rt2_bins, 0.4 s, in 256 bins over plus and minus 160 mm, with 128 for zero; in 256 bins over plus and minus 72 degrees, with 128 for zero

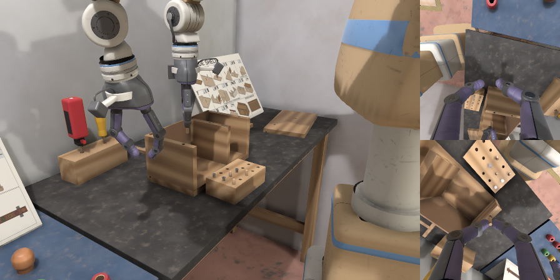R 441 -110 193, 0 0 -100, -44 90 0, 3, tips 0 -9 145, 0 10 145. L 449 87 191, -7 -20 -98, 100 -2 -7, 20, tips 0 19 146, 0 -18 147. Base. Camera 145 582 430, 30 -88 -36, -95 -33 0

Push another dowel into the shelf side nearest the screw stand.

0 138 134 120 128 128 128 255 128 128 128 128 128 128 128 128 128 128 128 128 214 128 128 128 128 128 128 128 128 128
